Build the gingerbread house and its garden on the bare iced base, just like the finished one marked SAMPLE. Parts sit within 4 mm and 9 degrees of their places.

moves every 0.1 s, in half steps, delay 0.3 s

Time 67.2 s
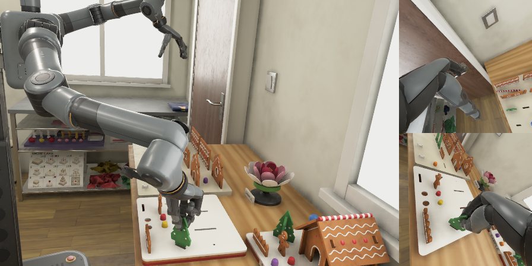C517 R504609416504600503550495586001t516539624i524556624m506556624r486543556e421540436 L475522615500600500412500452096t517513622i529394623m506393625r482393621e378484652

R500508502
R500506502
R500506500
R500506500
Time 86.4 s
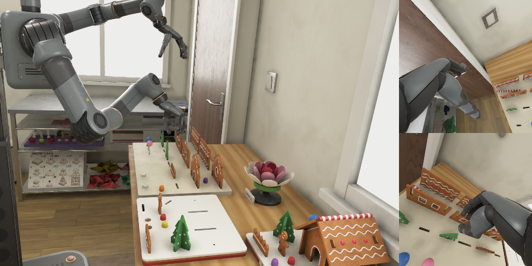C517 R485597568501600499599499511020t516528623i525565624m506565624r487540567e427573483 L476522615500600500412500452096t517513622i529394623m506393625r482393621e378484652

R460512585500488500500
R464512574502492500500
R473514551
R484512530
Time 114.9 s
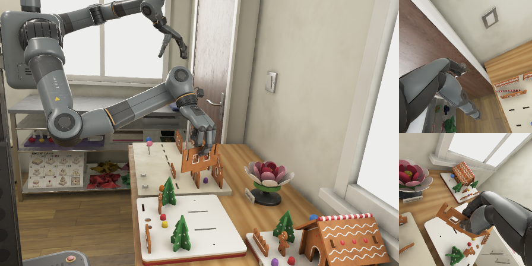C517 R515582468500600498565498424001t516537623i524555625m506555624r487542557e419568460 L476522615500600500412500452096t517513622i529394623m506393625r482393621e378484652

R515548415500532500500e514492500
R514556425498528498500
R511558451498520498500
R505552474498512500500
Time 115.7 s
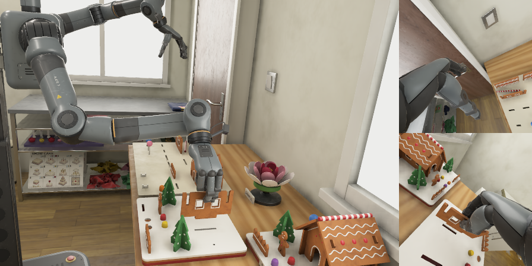C517 R520602435500600497528497404001t516537623i524555625m506555624r487542557e423566460 L476522615500600500412500452096t517513622i529394623m506393625r482393621e378484652

R500506500
hold
hold
hold
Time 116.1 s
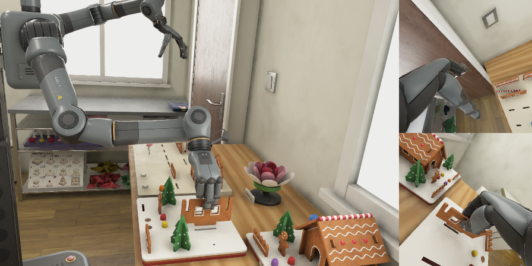C517 R520605435500600497528497404001t516537623i524555625m506555624r487542557e423567461 L475522616500600500412500452096t517513622i529394623m506393625r482393621e378484652

hold
R500502502500502498500
R500504502501504496500
R498506502500504498500
R498508502500502498500
R500508502500502498500
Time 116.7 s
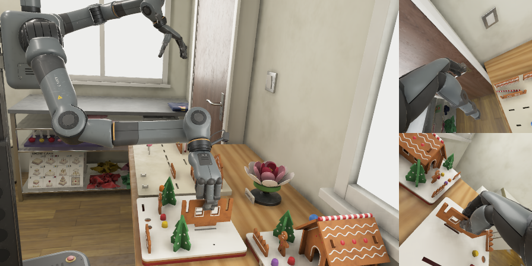C517 R520606435501600497527497404001t516537623i524555625m506555624r487542557e423567461 L476522615500600500412500452096t517513622i529394623m506393625r482393621e378484652

R500508502
R500506500
R500508500
R500508500
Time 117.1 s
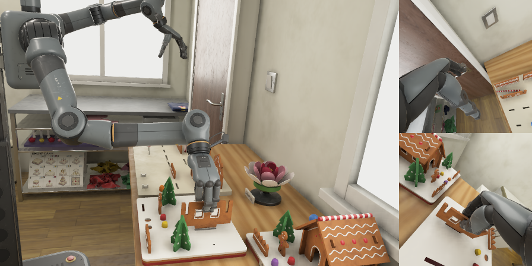C517 R520608436502600497525496403001t516537623i524555625m506555624r487542557e422568462 L476522615500600500412500452096t517513622i529394623m506393625r482393621e378484652

R500508500
R500508500
R500508500
hold
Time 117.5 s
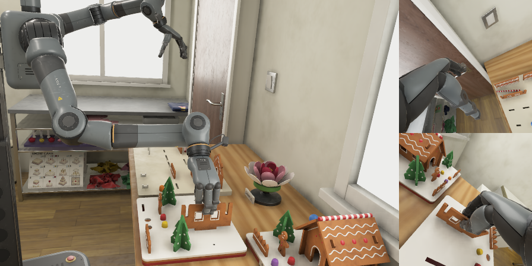C517 R520609436503600497525496403001t516537623i524555625m506555624r487542557e422568462 L476522615500600500412500452096t517513622i529394623m506393625r482393621e378484652

R498502500
hold
hold
hold
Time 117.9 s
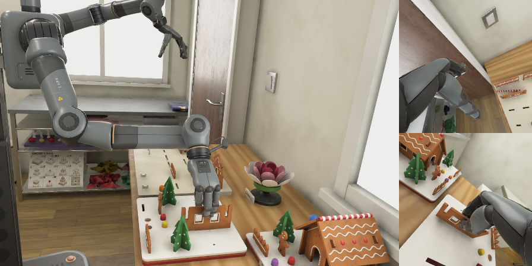C517 R520611436503600497525496403001t516537623i524555625m506555624r487542557e422568462 L476522615500600500412500452096t517513622i529394623m506393625r482393621e378484652

R500500500t501506498i500496498m500498499
R500498500t500500501i500499500m500499500
Rt500499500i500501500m500501500
R500498500t500499500i500502500m500502500
R500498500t500498499i500503500m500503500
Rt500498500i500503500m500503500
Rt500493500i501508500m500507500r500499503
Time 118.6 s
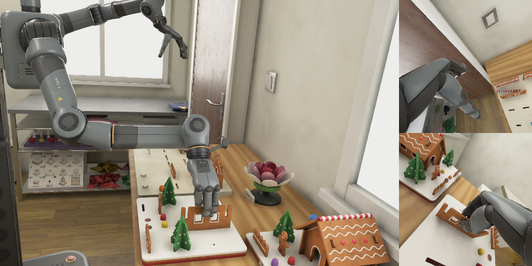C517 R520611436503600497525496403003t516536624i524556625m506556624r487542557e422568462 L476522615500600500412500452096t517513622i529394623m506393625r482393621e378484652

Rt500495500r500499505
Rm500505500r500498506
Rr500499506
R500498500
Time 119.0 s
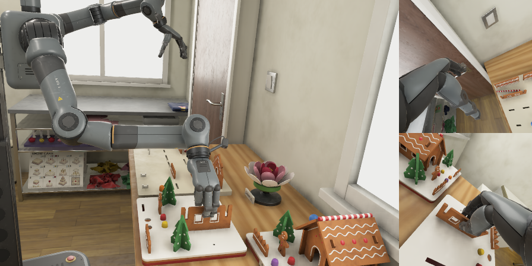C517 R520611436503600497525496403009t516534623i525559625m506559624r487542557e422568462 L476522615500600500412500452096t517513622i529394623m506393625r482393621e378484652

R500488500r500500503
R500472502t501499500
R497452510500494500500
R495436524500488500500
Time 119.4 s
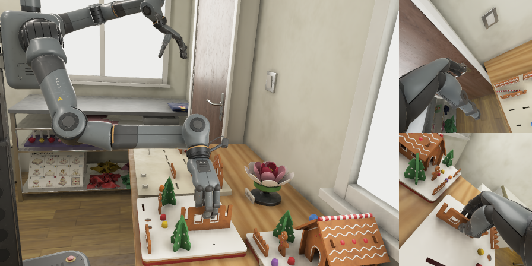C517 R520611436503600497525496403019t516529623i525565625m506565624r487540565e422568462 L476522615500600500412500452096t517513622i529394623m506393625r482393621e378484652

R490432547500482502500e490498487
R484438571500476502500e487502490
R480454588500472502500e484508500
R479468598500470502500e487512508
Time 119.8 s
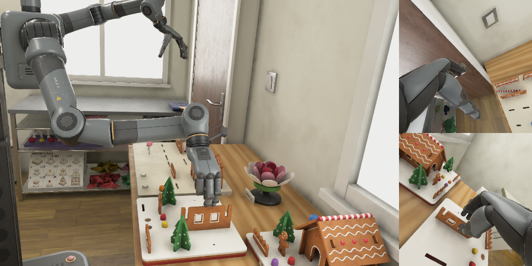C517 R520601438503600497529496404020t517529623i525565625m506565624r487540567e421568461 L476522615500600500412500452096t517513622i529394623m506393625r482393621e378484652

R478480600500470502500e488512511
R480486602502472502500e490512513
R480492604502472502500
R478496604502470502500
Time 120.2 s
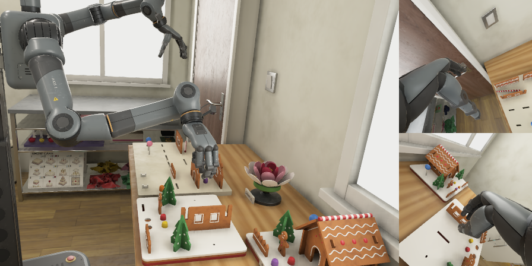C517 R516590456503600497548496412020t517528623i525565625m506565624r487540567e418569461 L475522615500600500412500452096t517513622i529394623m506393625r482393621e378484652

R478500602502470500500
R478502602500470500500
R480504602500470502500e504506517
R480508602502472502500e508504517
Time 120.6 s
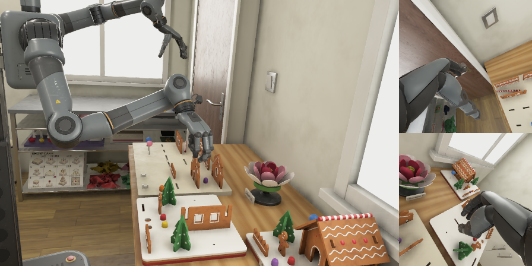C517 R512588479502600498566497425020t517528623i525565625m506565624r487540567e417572464 L476522615500600500412500452096t517513622i529394623m506393625r482393621e378484652

R480508602502472500500
R478510602502470502500
R478510602502470502500
R478510602502472500500
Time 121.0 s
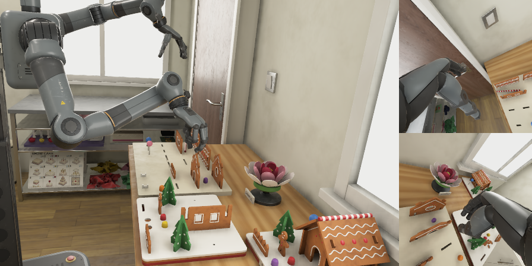C517 R508589501502600498581497441020t517528623i525565625m506565624r487540567e417573468 L475522615500600500412500452096t517513622i529394623m506393625r482393621e378484652

R478512602500472500500e516502528
R478512602500470502500
R480512600502470502500
R480512602502470500500
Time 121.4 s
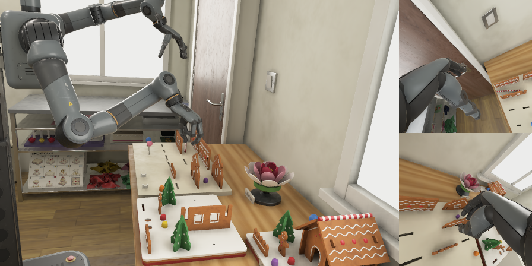C517 R504591524502600499592498460020t517528623i525565625m506565624r487540567e419575475 L476522615500600500412500452096t517513622i529394623m506393625r482393621e378484652

R478514602502470500500
R478512600502472500500
R478514600500472502500e521494541
R478514602500470502500e522490543
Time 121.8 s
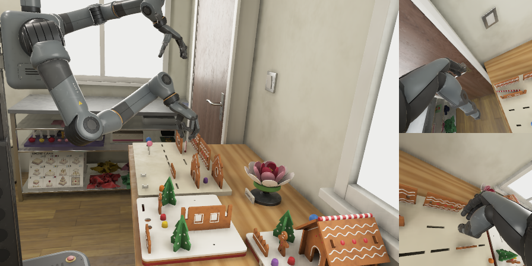C517 R500594547501600499598499482020t517528623i525565625m506565624r487540567e423575483 L476522615500600500412500452096t517513622i529394623m506393625r482393621e378484652

R478516600502470500500e518492547
R479516598502472500500e514492548
R482516590502478500500
R484516577502484500500
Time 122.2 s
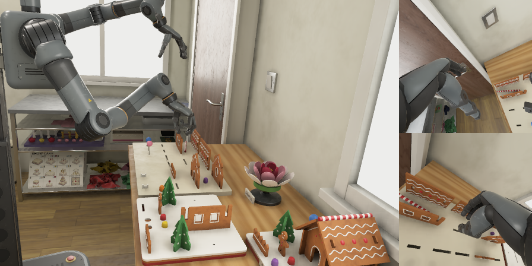C517 R495597569500600499600500504020t517528623i525565625m506565624r487540567e428574493 L475522615500600500412500452096t517513622i529394623m506393625r482393621e378484652

R489516553502490500500
R494512529502494500500
R496508512
hold
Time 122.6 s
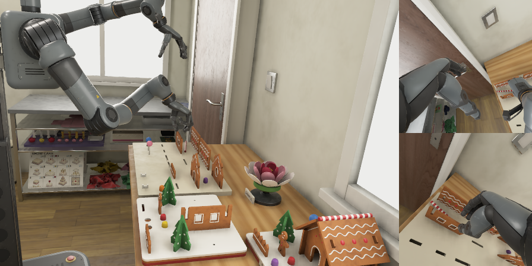C517 R491601589500600499598500521020t517528623i525565625m506565624r487540567e430572503 L475522616500600500412500452096t517513622i529394623m506393625r482393621e378484652

R500500500500500500500
R500498500
hold
hold
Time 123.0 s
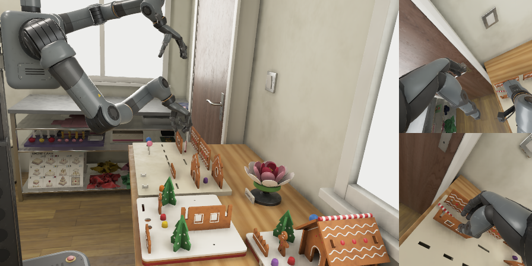C517 R490603593500600500597500524020t517528623i525565625m506565624r487540567e430572506 L476522615500600500412500452096t517513622i529394623m506393625r482393621e378484652

hold
R500510498
R500520498t500502500i500496500m500498500
R500530500t500504500i499494500m500495500
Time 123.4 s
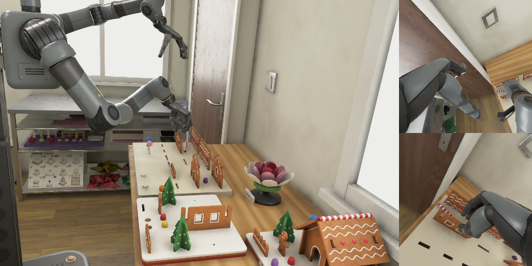C517 R490603594500600500597500524020t517528623i525565625m506565624r487540567e430571506 L476522616500600500412500452096t517513622i529394623m506393625r482393621e378484652

R500534502
R498528500t500504500i499494499m500495500
R498520500t500503500i499494500m500495500
R500510500t500503500i499495500m500495500
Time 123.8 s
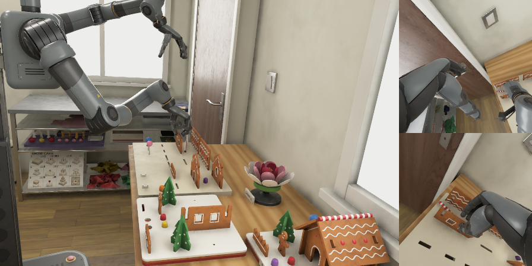C517 R491607593500600500597500524016t517530623i525562625m506563624r487540567e430572506 L476522615500600500412500452096t517513622i529394623m506393625r482393621e378484652

Rt500504500i500495500m500495500
Rm500495500
Rt500501499m500499499
Rt500506498i500496498m500498498r500500499
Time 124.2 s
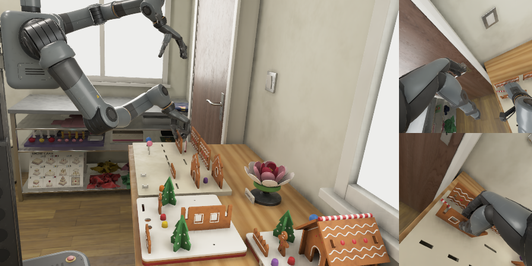C517 R490611593500600500597500524005t517534623i524555625m506557625r487540567e429573506 L476522615500600500412500452096t517513622i529394623m506393625r482393621e378484652

Rt501511496i500494497m500497497r500500497
Rt501512496m500496498
R498490500r500500497
R498478498i499494498r500500497
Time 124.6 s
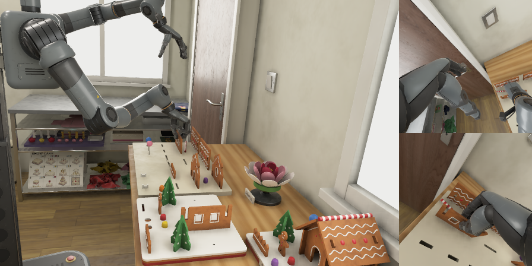C517 R491611593500600500597500524003t517534623i524553625m506554624r487540566e429573506 L476522616500600500412500452096t517513622i529394623m506393625r482393621e378484652

R501464494500504500500r500500497
R504452486500508500500r500500497e510494497
R507440465500514500500e510496485
R512434439500520500500r500501497
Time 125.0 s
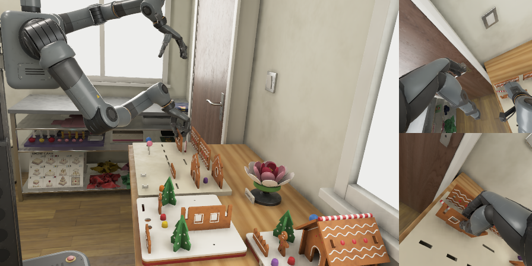C517 R490609593500600500597500524002t517536623i524554625m506554624r487540563e429573506 L476522616500600500412500452096t517513622i529394623m506393625r482393621e378484652

R515440419498526500500
R516450409498530500500
R519458404498530500500r500501499
R519464402498530500500
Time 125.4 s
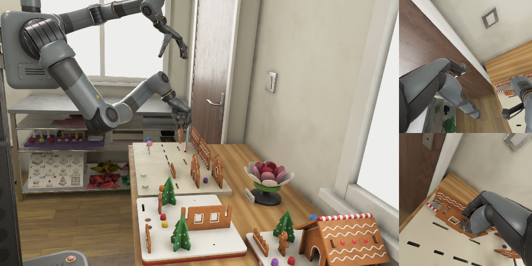C517 R492597586500600500599500514002t517536623i524554625m506554624r487540559e430572503 L476522616500600500412500452096t517513622i529394623m506393625r482393621e378484652

R520470400498530500500e495502459
R520474398498532500500t502510497i499493497r500501499e495500459
R522476398498532500500e493500461
R522478398498530500500
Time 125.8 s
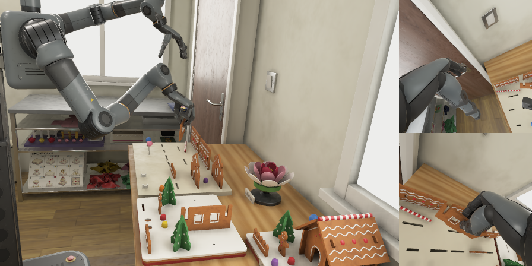C517 R496586563501600500599499489002t517536623i524554625m506554624r487542557e429573495 L476522616500600500412500452096t517513622i529394623m506393625r482393621e378484652

R520480398498530500500
R520482398498532500500
R520484398500530500500
R520484398498530500500
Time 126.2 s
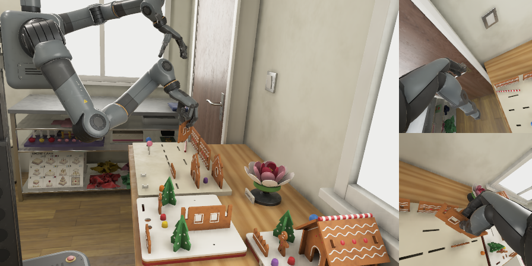C517 R500581540501600499594499466001t517536623i524554624m506554624r486543556e427574486 L476522615500600500412500452096t517513622i529394623m506393625r482393621e378484652

R520486398498530500500e497494465
R520490398498530500500e497492465
R520492398498530500500e494492469
R520496398498532498500e494494473
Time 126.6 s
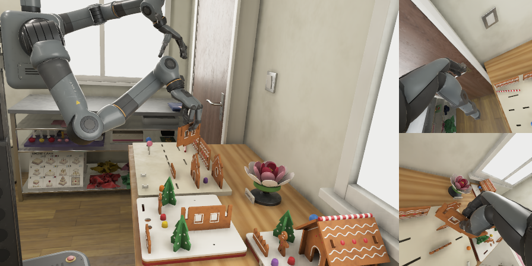C517 R504578520500600499585499448001t517536623i524554624m506554624r486543556e425574480 L476522616500600500412500452096t517513622i529394623m506393625r482393621e378484652

R520502396498532498500e494494473
R520506398498530500500e495494475
R520514398498530500500e495494477
R520522400498530500500e495494479
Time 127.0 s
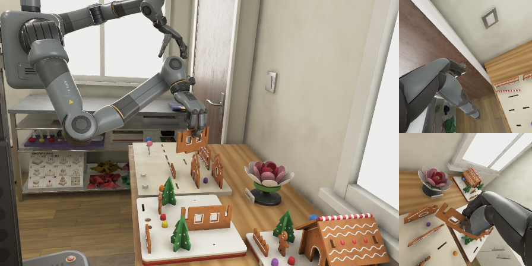C517 R508576497501600498571498429001t517536623i524554624m506554624r486543556e423572473 L476522615500600500412500452096t517513622i529394623m506393625r482393621e378484652

R519538406498530500500e492496483
R518552414498530498500
R514568429498528498500
R509580447500526498500
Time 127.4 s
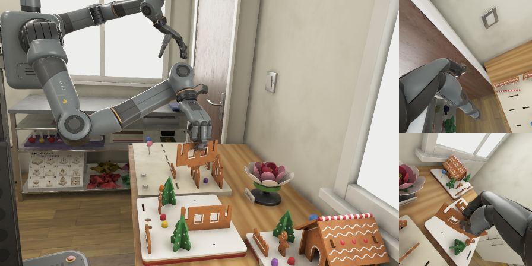C517 R512580475500600497553498415001t517536623i524554624m506554624r486543556e422571468 L476522615500600500412500452096t517513622i529394623m506393625r482393621e378484652

R506576469500520500500
R502564486498514500500
R501544496
R500524500
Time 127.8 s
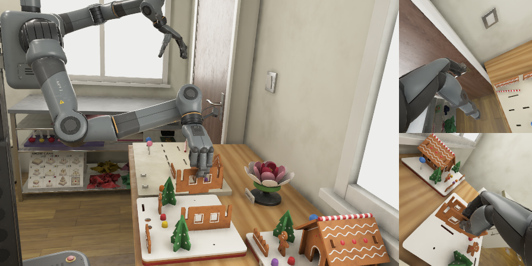C517 R515596457500600497531498405001t517536623i524554624m506554624r486543556e421571467 L476522615500600500412500452096t517513622i529394623m506393625r482393621e378484652

R500514502
R498512502
hold
R500502500
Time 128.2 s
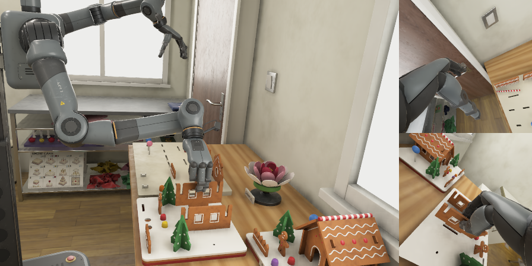C517 R515604456500600496527497404001t517536623i524554624m506554624r486543556e420572469 L476522616500600500412500452096t517513622i529394623m506393625r482393621e378484652

hold
hold
hold
R500500502500502500500
R500502502498506500500
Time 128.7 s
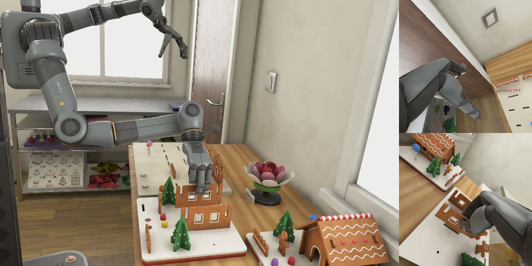C517 R515606457500600496528497404001t517536623i524554624m506554624r486543556e419573469 L476522615500600500412500452096t517513622i529394623m506393625r482393621e378484652

R500506502498506500500
R502506502498504500500
R502506502
R500506500
R500508500
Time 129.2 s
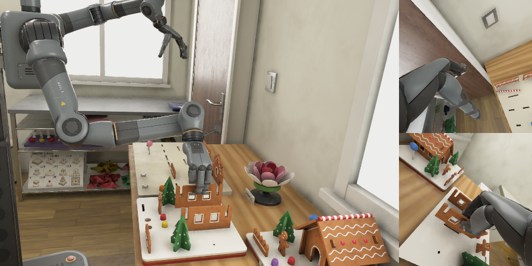C517 R515607457500600496525496403001t517536623i524554624m506554624r486543556e420573470 L476522615500600500412500452096t517513622i529394623m506393625r482393621e378484652

R498508500
R498508500e499498494
R500508500
R500508500
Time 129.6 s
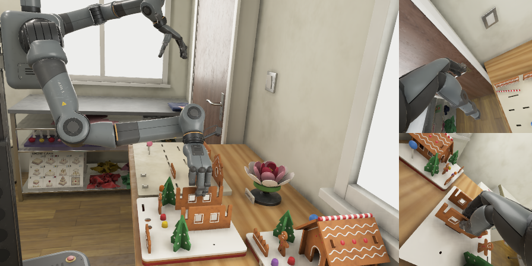C517 R515608457500600495524495403001t517536623i524554624m506554624r486543556e420573471 L476522615500600500412500452096t517513622i529394623m506393625r482393621e378484652

R500508502
R500506500
R500502500
hold
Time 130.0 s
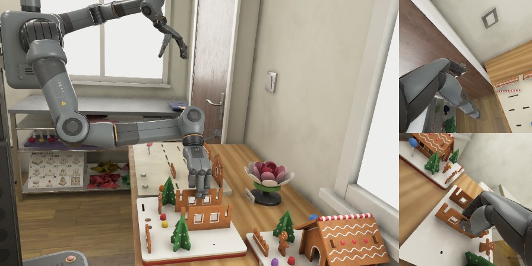C517 R515610457500600495524495403001t517536623i524554624m506554624r486543556e420573470 L476522615500600500412500452096t517513622i529394623m506393625r482393621e378484652

hold
Rt501505499i500497499m500498499
R500498500t501500500i500499500m500499500
Rt500499500i500501500m500501500
R500498500t500499500i500502500m500502500
Rt500498500i500502500m500503500
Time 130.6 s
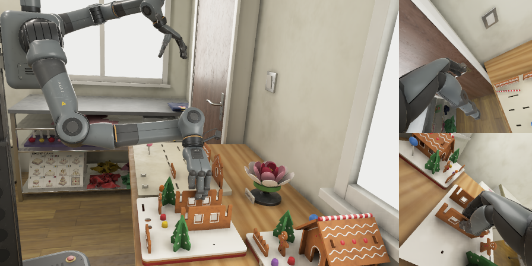C517 R515611457500600495524495403001t517536623i524554624m506554624r486543556e420573470 L475522615500600500412500452096t517513622i529394623m506393625r482393621e378484652

Rt500498500i500503500m500503500
Rt500494500i501509500m500508500r500499504
Rt500496500r500498506
Rr500498507
